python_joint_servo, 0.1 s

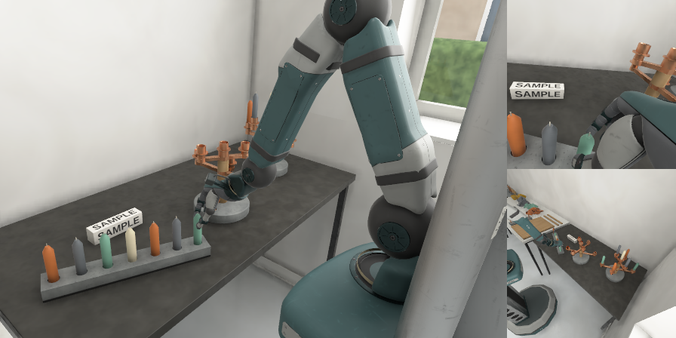R joints -10 19 140 -24 42, 507 117 866, 17 44 -88, 93 -37 0, 18, tips 15 24 124, 15 70 125, 6 44 74. Torso joints 570. Base. Camera -144 509 1342, 69 -60 -40, -63 -77 7
arm.servo_j([-0.183, 0.333, 2.446, -0.422, 0.725])
arm.gripper.move(0.018)
arm.move_thumb(0.015, 0.024, 0.124)
arm.move_index(0.015, 0.070, 0.125)
arm.move_middle(0.006, 0.044, 0.074)
torso.move(0.570)
base.move(0.000, 0.000, 0.000)

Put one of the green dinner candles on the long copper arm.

arm.servo_j([-0.184, 0.332, 2.447, -0.422, 0.725])
arm.gripper.move(0.012)
arm.move_thumb(0.015, 0.028, 0.124)
arm.move_index(0.015, 0.066, 0.125)
base.move(0.000, 0.000, -0.001)
